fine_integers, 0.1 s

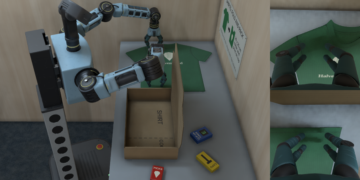R 473 -29 39, -1 -1 -100, -94 35 0, 50, tips 19 -33 131, 19 33 131, -19 33 131, -19 -33 131. L 612 334 38, -1 0 -100, 94 -35 0, 49, tips 19 33 131, 19 -32 131, -19 -32 131, -19 32 131. Base. Camera -111 -1324 1222, 25 71 -66, 94 -34 -1
47338,-2861,3919,17803,-25782,5,4996,1857,-3323,13116,1857,3293,13130,-1857,3250,13132,-1857,-3293,13130,61160,33388,3775,-25805,-17898,90,4895,1857,3266,13077,1857,-3249,13077,-1857,-3247,13077,-1857,3235,13077,0,0,0

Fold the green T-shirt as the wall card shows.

47364,-2952,2686,17822,-25806,21,5023,1857,-3257,13123,1857,3330,13133,-1857,3287,13136,-1857,-3329,13133,61180,33472,2671,-25811,-17903,-16,4945,1857,3285,13079,1857,-3285,13081,-1857,-3283,13081,-1857,3269,13081,-25,-10,-2
